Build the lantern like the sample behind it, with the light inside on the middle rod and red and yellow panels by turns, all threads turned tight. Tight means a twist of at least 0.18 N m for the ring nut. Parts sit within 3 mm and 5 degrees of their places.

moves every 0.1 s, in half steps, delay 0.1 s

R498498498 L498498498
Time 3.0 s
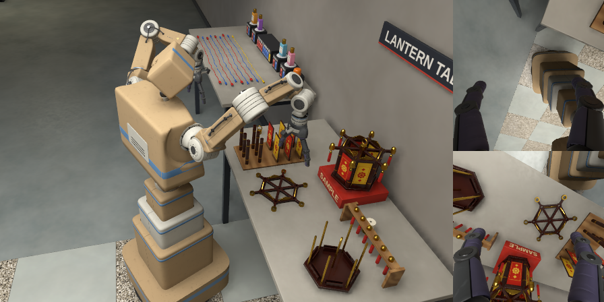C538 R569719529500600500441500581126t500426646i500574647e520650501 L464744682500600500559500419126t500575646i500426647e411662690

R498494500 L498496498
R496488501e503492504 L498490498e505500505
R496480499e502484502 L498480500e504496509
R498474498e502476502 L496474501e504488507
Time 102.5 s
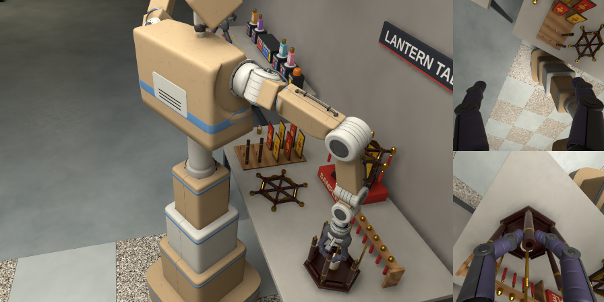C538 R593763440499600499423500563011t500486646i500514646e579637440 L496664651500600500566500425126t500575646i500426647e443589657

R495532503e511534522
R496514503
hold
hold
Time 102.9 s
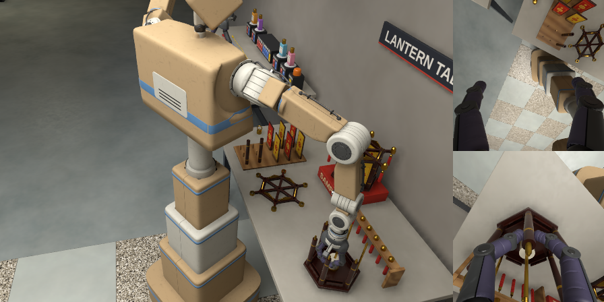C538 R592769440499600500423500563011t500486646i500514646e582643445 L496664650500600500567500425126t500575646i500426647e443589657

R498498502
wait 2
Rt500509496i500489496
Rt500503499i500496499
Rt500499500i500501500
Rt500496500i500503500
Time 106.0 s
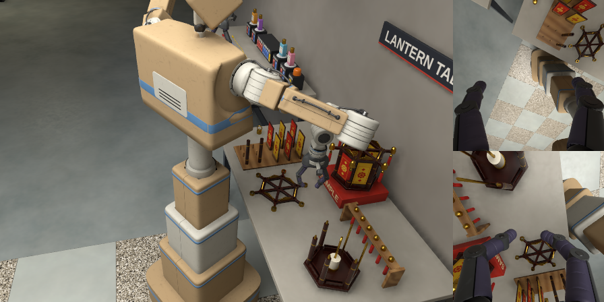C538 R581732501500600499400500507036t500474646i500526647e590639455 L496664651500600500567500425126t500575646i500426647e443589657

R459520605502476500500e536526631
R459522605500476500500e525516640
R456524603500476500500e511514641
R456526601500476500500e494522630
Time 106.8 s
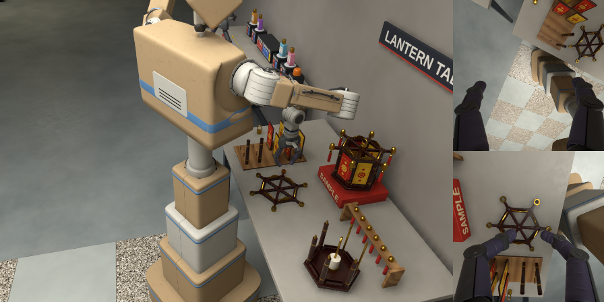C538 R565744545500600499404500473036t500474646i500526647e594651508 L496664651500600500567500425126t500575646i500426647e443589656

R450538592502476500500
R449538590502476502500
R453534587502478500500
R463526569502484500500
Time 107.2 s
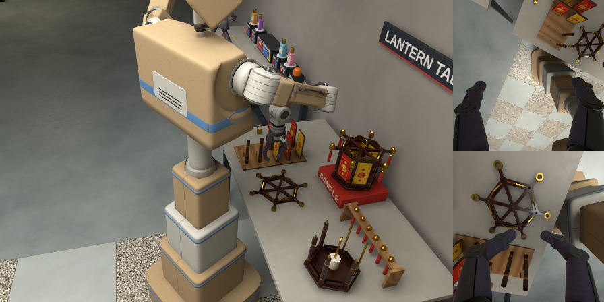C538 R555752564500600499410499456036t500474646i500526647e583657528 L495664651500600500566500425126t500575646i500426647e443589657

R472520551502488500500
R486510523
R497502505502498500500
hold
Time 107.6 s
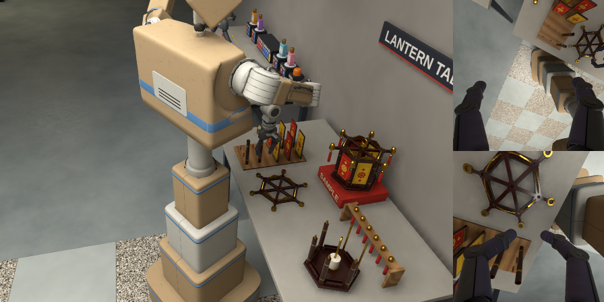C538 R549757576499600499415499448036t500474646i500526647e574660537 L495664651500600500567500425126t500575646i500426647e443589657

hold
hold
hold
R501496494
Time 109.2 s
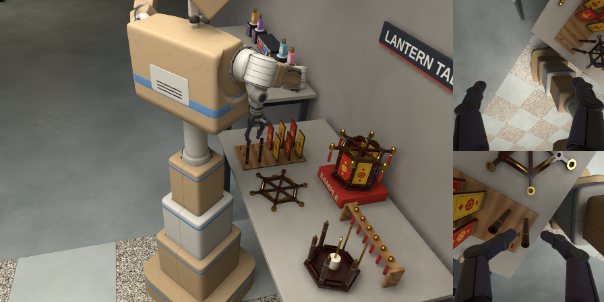C538 R536757608500600499424499435036t500474646i500526647e568660569 L470665674500600499578500437126t500575646i500426647e420589668

hold
hold
hold
hold
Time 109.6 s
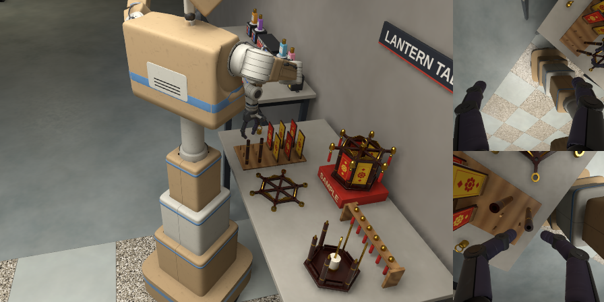C538 R533757612500600500427500432036t500474646i500526647e566660579 L466664675500600500580500440126t500575646i500426647e413588671

hold
hold
hold
hold
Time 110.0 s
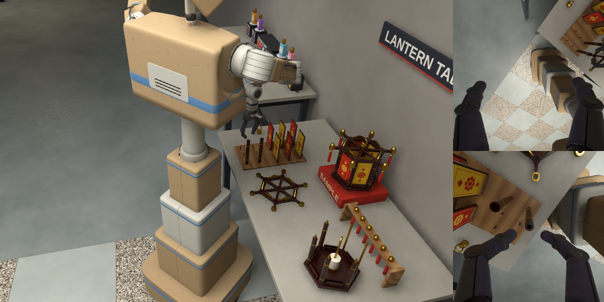C538 R533757614500600500426499432036t500474646i500526647e565660580 L465665677500600499580500440126t500575646i500426647e412589672

hold
hold
R498516498
R496538499
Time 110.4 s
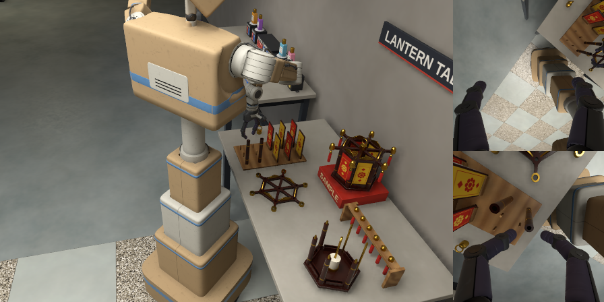C538 R533757613500600500426500432036t500474646i500526647e565660580 L465664676500600500580500440126t500575646i500426647e412589672

R497552496
R499552496
R499546496
R501534496
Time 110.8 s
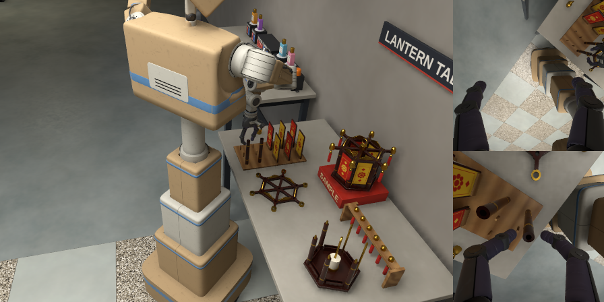C538 R533768613500600499426499432036t500474646i500526647e561665580 L465664677500600500580500440126t500575646i500426647e412589672

R499518496
hold
hold
hold
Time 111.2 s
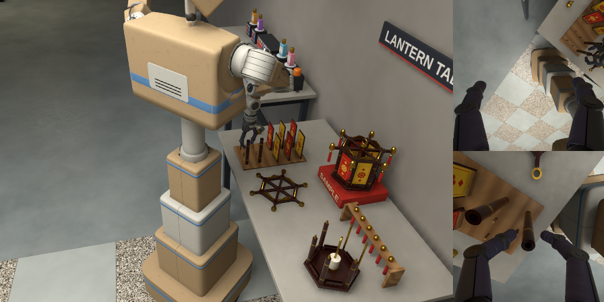C538 R532772613500600500427500432036t500474646i500526647e558668579 L465664676500600500580500440126t500575646i500426647e412589672

hold
Rt500505500i500495500
R500496498
Rt500505500i500495500
Rt500505500i500495500
Rt500505500i500495500
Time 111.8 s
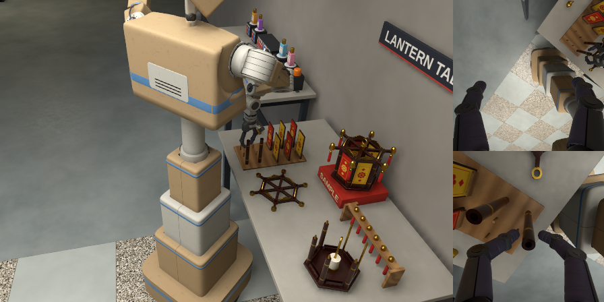C538 R532772613500600500426500432027t500479646i500522647e558668579 L465664676500600500580500440126t500575646i500426647e412589672

Rt500505500i500495500
Rt500505500i500495500
Rt500505500i500495500
Rt500503500i500498500
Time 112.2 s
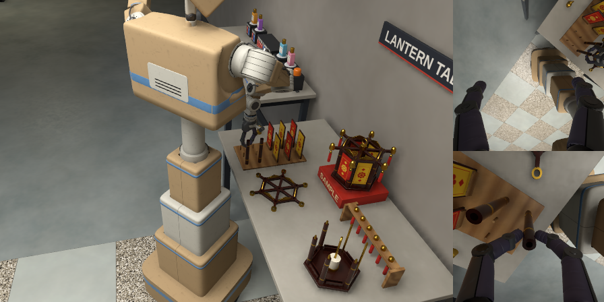C538 R532772613500600500426500432016t500484646i500517647e558668579 L465664676500600500580500440126t500575646i500426647e412589672

Rt500504498i500493497
Rt500507496i500487494
Rt500510495i500483492
R501494496i500484493
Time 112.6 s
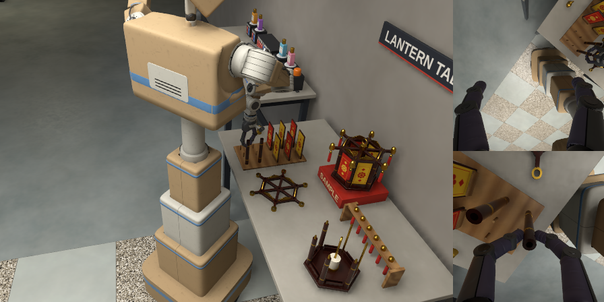C538 R532772613500600500426500432012t500486646i500515646e558668579 L465664676500600500580500440126t500575646i500426647e412589672

R501472496t500511496i500485494
R499446496
R500416498
R502394498
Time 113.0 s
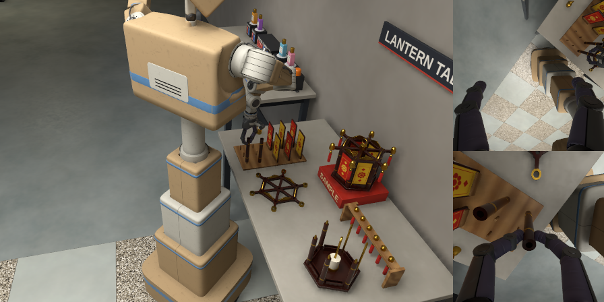C538 R532766613500600500427500432011t500486646i500514646e561665579 L465664676500600500580500440126t500575646i500426647e412589672

R502382498e534432515
R501380496e525414523
R501380494e521394524
R507384486e520382518
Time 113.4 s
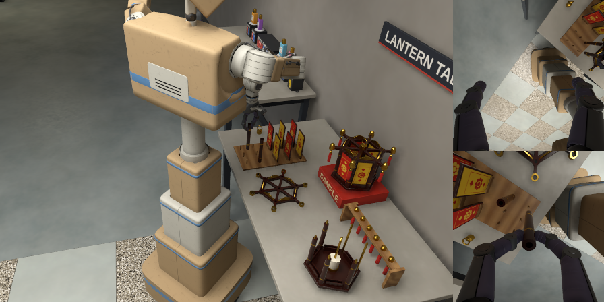C538 R532744613500600501427500432011t500486646i500514646e568652582 L465664676500600500580500440126t500575646i500426647e412589672

R527420455e535400493
R549454422e555438462
R561482401e570472436
R564492397e570492424
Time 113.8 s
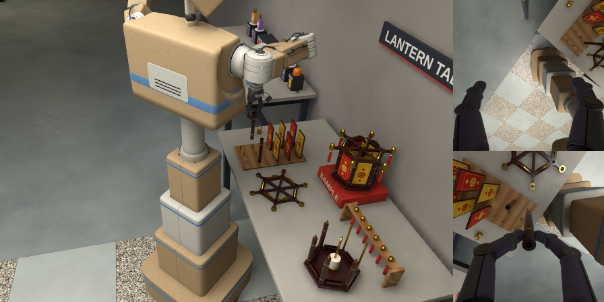C538 R537727605500600501426501432011t500486646i500514646e577632579 L465664677500600500580500440126t500575646i500426647e412589672

R563496399e564498417
R563496399e564496405
R561496399e556498396
R561496399e550496385
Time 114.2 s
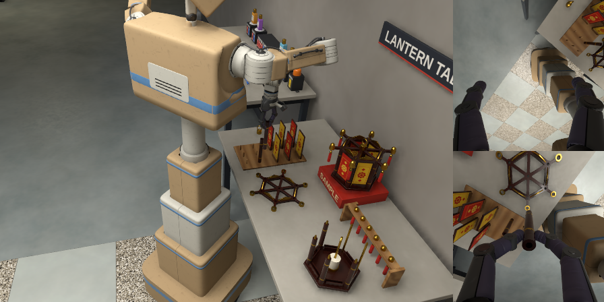C538 R551726584500600501426500432011t500486646i500514646e591630561 L465664676500600500580500440126t500575646i500426647e412589672

R563496399e542502369
R563496401
R563498399
R563496399
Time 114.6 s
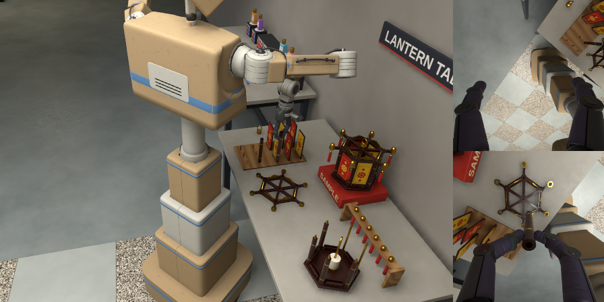C538 R564726564499600500427500432011t500486646i500514646e600631534 L465664676500600500580500440126t500575646i500426647e412589672

R563494401
R563496399
R561496401
R561496399
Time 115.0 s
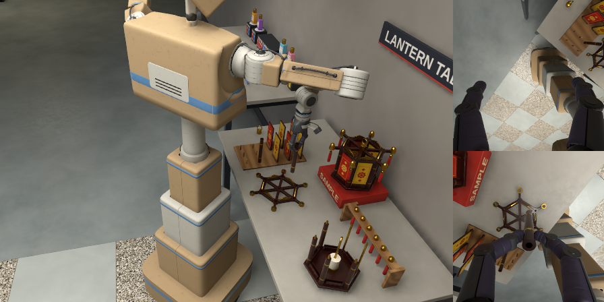C538 R577725543499600500426500432011t500486646i500514646e596631500 L465664676500600500580500440126t500575646i500426647e412589672

R559496402
R559496402
R561496399
R561494399
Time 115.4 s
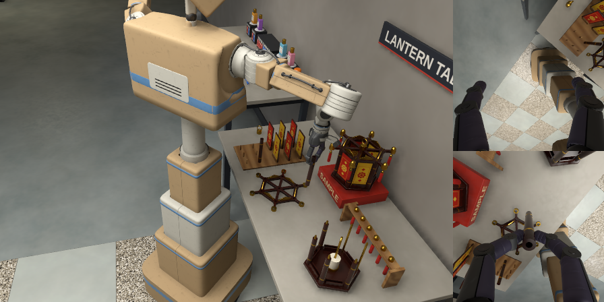C538 R590725522499600500426499432011t500486646i500514646e581631476 L465664676500600500580500440126t500575646i500426647e412589672

R561494401
R561494401
R563496399
R562496403
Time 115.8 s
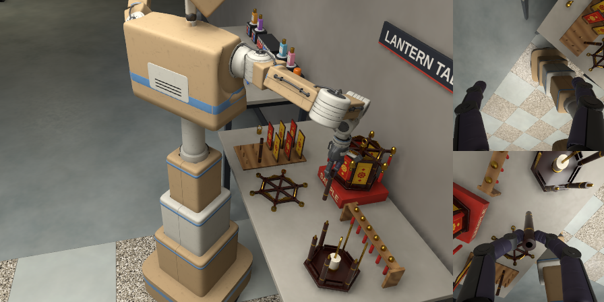C538 R603725501499600501426499432011t500486646i500514646e571630467 L465664676500600500580500440126t500575646i500426647e413589672

R562494403
R557494409
R546494425
R533496444
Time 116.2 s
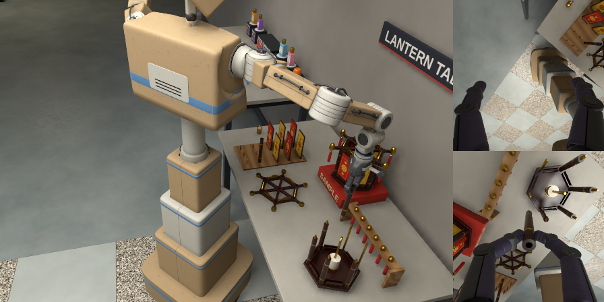C538 R616724481499600501426500432011t500486646i500514646e572628467 L466664676500600500580500440126t500575646i500426647e413589672

R517496472
hold
hold
hold
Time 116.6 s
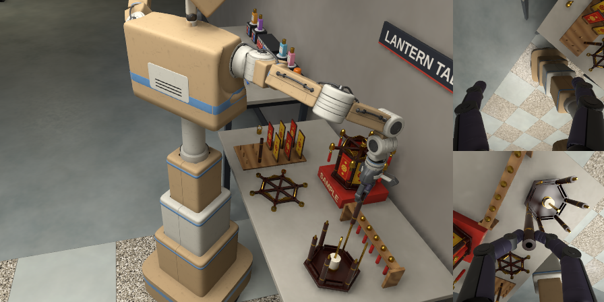C538 R621724474499600500426500432011t500486646i500514646e574628469 L466664676500600500580500440126t500575646i500426647e412589672

hold
hold
R494498501
hold
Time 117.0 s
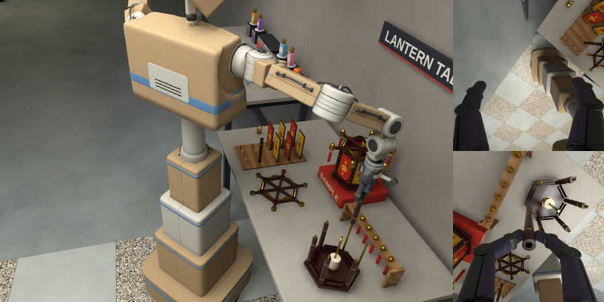C538 R621724474499600500426500432011t500486646i500514646e574628469 L465664676500600500580500440126t500575646i500426647e412589672

R494496501
R496496501
hold
hold
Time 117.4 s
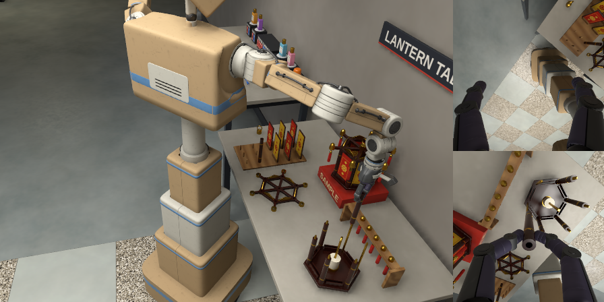C538 R621724474499600500427500432011t500486646i500514646e574628469 L465664676500600500580500440126t500575646i500426647e412589672

R498502502
R499512504e509514504
R501518504e510514508
R498520502
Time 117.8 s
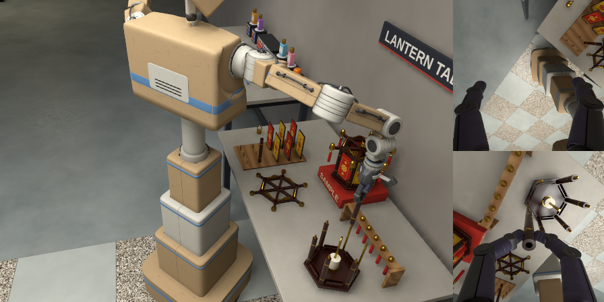C538 R621726475499600500426499432011t500486646i500514646e574629469 L465664676500600500580500440126t500575646i500426647e412589672

R498514500
R496504501500500498500
R496498499
R496496499
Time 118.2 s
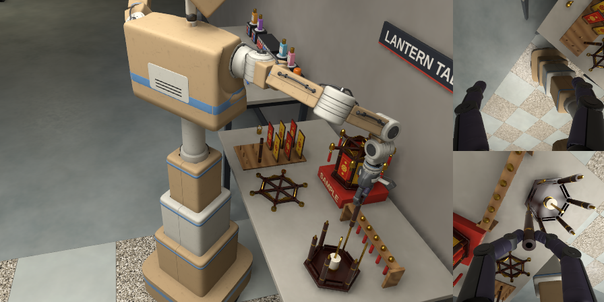C538 R621729475500600500426500432011t500486646i500514646e575630470 L466664676500600500580500440126t500575646i500426647e412589672

hold
R498508500
R498528500
R498548500
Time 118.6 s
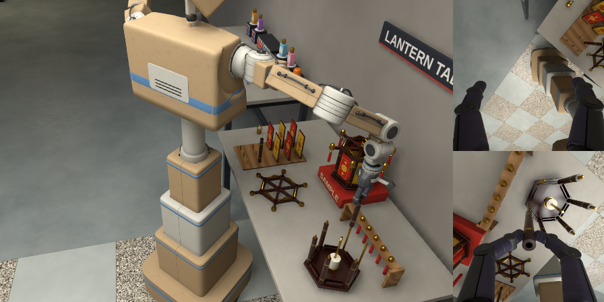C538 R621730475500600500426500432011t500486646i500514646e576630471 L465664676500600500580500440126t500575646i500426647e412589672

R498566500
R498576498
R498580498
R498578498500500498500
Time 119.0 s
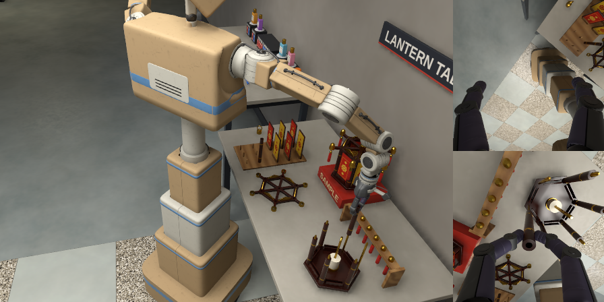C538 R621744475500600500426499432011t500486646i500514646e582633477 L466664676500600500580500440126t500575646i500426647e412589672

R496578499
R494576501
R494566501e499576533
R496552501502500498500e487568515
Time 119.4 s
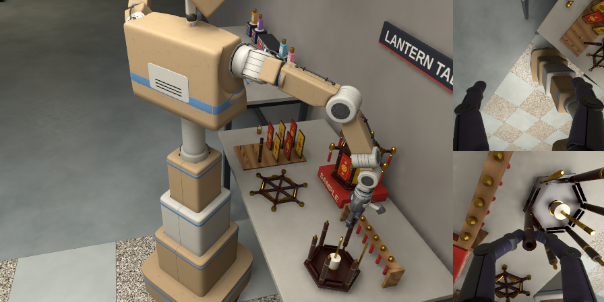C538 R621760475499600499427499432011t500487646i500515646e591643492 L466664676500600500580500440126t500575646i500426647e412589672

R496538501e485554507
R496520501
R498506500
hold
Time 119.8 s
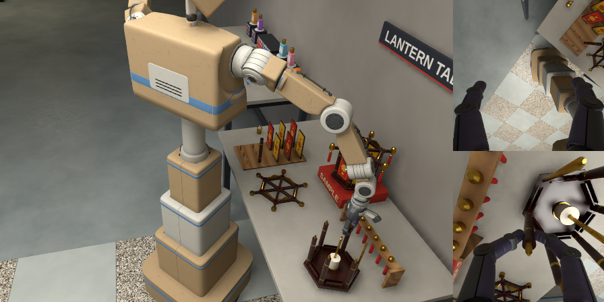C538 R621770475499600500427499432011t500486646i500514646e588654494 L465664676500600500580500440126t500575646i500426647e412589672

hold
hold
R498498498500500500500
hold
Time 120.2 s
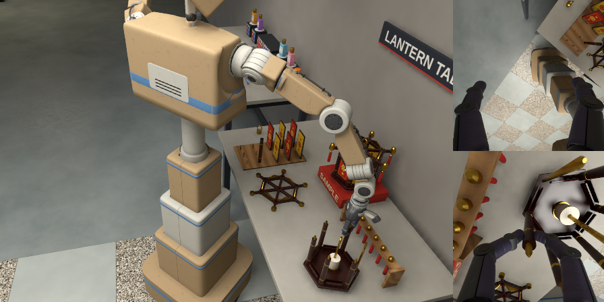C538 R621770475500600500427499432011t500487646i500514646e588654494 L465664676500600500580500440126t500575646i500426647e413589672

Rt500511495i500486495
hold
R500496500
Rt500506498i500492498
Rt500501500i500499500
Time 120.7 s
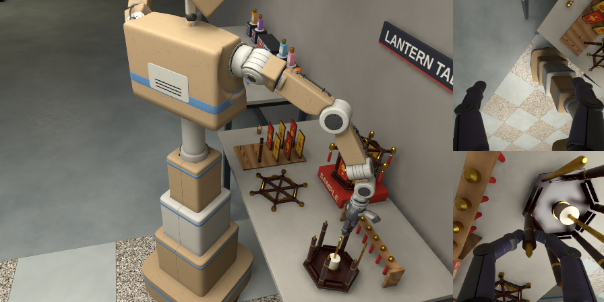C538 R620770475499600500427499432011t500487645i500515646e588654494 L465664676500600500580500440126t500575646i500426647e413589672

Rt500498500i500502500
Rt500496500i500504500
Rt500492500i500507500
Rt500492500i500507500
Rt500495500i500504500
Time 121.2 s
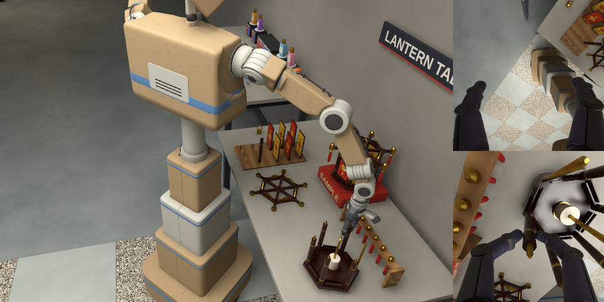C538 R620770475499600500427499432020t500482646i500519647e588654494 L466664676500600500580500440126t500575646i500426647e412589672

hold
R500486500
R500464500
R500436500t500496500i500503500
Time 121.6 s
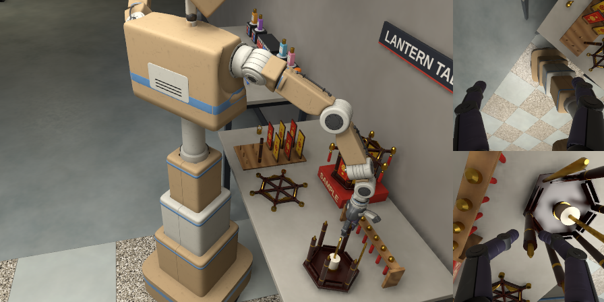C538 R621769475499600499427499432029t500477646i500523647e588653494 L465664676500600500580500440126t500575646i500426647e412589672

R496410499
R491392506t500497500i500503500
R485386515e463414428 Le504498499
R478394531
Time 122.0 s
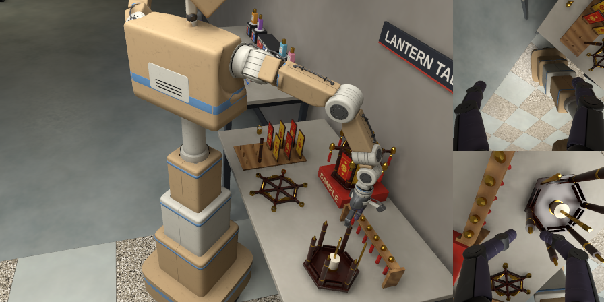C538 R621753475500600499426500432035t500474646i500525647e587635484 L466664676500600500580500440126t500575646i500426647e412589672

R475398546
R466420570
R456446585
R452468594
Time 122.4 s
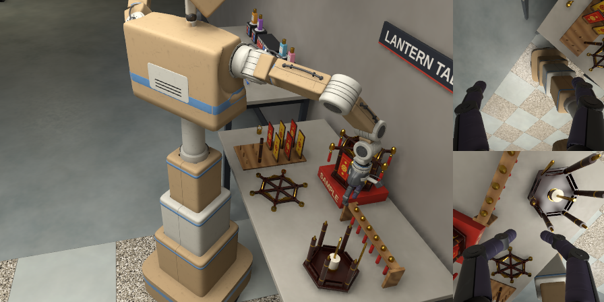C538 R615734485500600499427500432036t500473646i500526647e579623474 L465664676500600500580500440126t500575646i500426647e413589672

R449486598
R447496601
R446498601
R446498601
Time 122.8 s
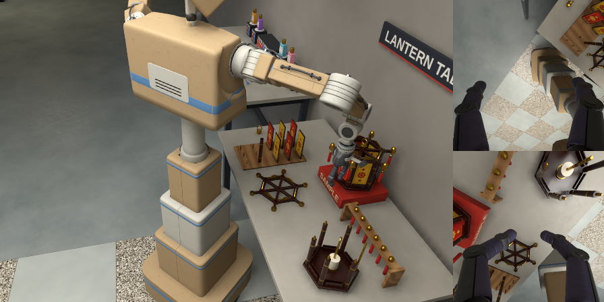C538 R606730505500600499427499432036t500473646i500526647e580623475 L466664676500600500580500440126t500575646i500426647e413589672

R444500602
R445500599
R447500599
R447500601
